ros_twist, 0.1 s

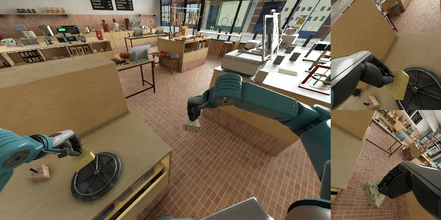R 423 -238 249, 0 0 -100, 100 1 0, 3, tips 16 36 124, 22 54 125, 5 55 125. L 423 252 192, 0 0 -100, -100 0 0, 3, tips 16 -37 125, 22 -55 125, 4 -56 125. Base. Camera 114 -23 598, 73 -21 -65, -27 -96 0

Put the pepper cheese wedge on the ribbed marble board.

right_twist: {linear: {x: 0.000, y: 0.000, z: 0.000}, angular: {x: 0.00, y: 0.00, z: 0.00}}
right_gripper: {position: 0.000}
right_thumb: {thumb_x: 0.000, thumb_y: 0.000, thumb_z: 0.000}
right_index: {index_x: 0.000, index_y: 0.000, index_z: 0.000}
right_middle: {middle_x: 0.000, middle_y: 0.000, middle_z: 0.000}
left_twist: {linear: {x: 0.000, y: 0.000, z: 0.000}, angular: {x: 0.00, y: 0.00, z: 0.00}}
left_gripper: {position: 0.000}
left_thumb: {thumb_x: 0.000, thumb_y: 0.000, thumb_z: 0.000}
left_index: {index_x: 0.000, index_y: 0.000, index_z: 0.000}
left_middle: {middle_x: 0.000, middle_y: 0.000, middle_z: 0.000}
cmd_vel: {linear: {x: -0.112, y: 0.288}, angular: {z: -0.07}}
